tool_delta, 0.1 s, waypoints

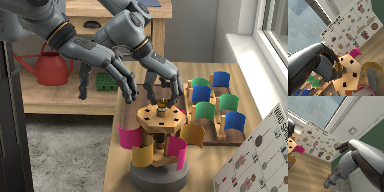R -69 433 833, 21 98 -7, 93 -22 -29, 96, tips 17 -13 122, 29 106 123, 6 107 125, -18 107 121. L 61 561 1039, 3 100 0, -97 3 23, 25, tips 17 -23 124, 25 -66 125, 6 -64 125, -13 -40 66. Base. Camera 812, 1 47 88, 100 -2 0

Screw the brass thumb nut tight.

R500500500t500500500i500500500m500500500r500500500 L501501501500501514483t500491499i500503500m500504499r500500499 B500500500
